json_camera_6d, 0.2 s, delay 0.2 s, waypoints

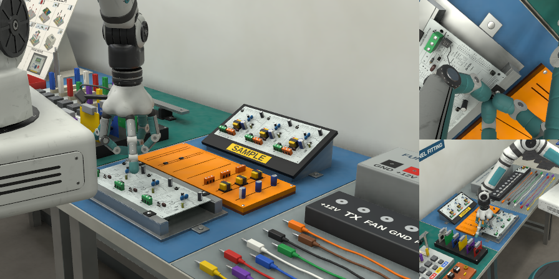R -162 29 1261, -1 94 33, 88 -15 45, 6, tips 0 -10 132, 109 -35 133, 7 9 132, -7 9 133, -110 -35 130. Base. Camera 488, 1 -94 -33
{"arm": {"position": [-0.162, 0.029, 1.261], "rotation": [-0.475, -0.295, 0.829, 0.880, -0.154, 0.450], "gripper": 0.006, "thumb": [0.000, -0.010, 0.132], "index": [0.109, -0.035, 0.133], "middle": [0.007, 0.009, 0.132], "ring": [-0.007, 0.009, 0.133], "little": [-0.110, -0.035, 0.130]}, "base": [0.000, 0.000, 0.000]}

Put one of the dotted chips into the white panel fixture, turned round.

{"arm": {"position": [-0.157, 0.032, 1.252], "rotation": [-0.484, -0.294, 0.824, 0.875, -0.156, 0.458], "gripper": 0.002, "thumb": [0.000, -0.009, 0.131], "index": [0.112, -0.036, 0.130], "middle": [0.006, 0.008, 0.132], "ring": [-0.005, 0.008, 0.132], "little": [-0.112, -0.036, 0.129]}, "base": [-0.001, 0.000, 0.000]}
